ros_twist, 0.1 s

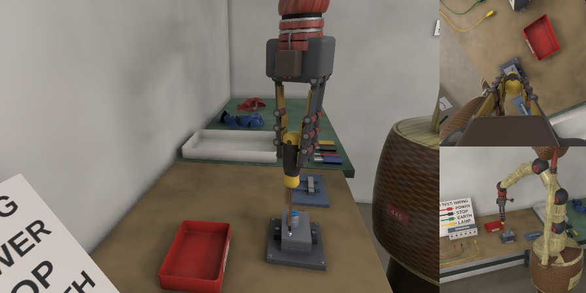R 526 52 231, 0 0 -100, 59 -80 0, 31. Camera 753 448 412, -22 -91 -36, -97 25 -4

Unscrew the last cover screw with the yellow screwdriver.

twist: {linear: {x: -0.007, y: -0.002, z: 0.000}, angular: {x: -0.01, y: 0.00, z: -1.97}}
gripper: {position: 0.000}
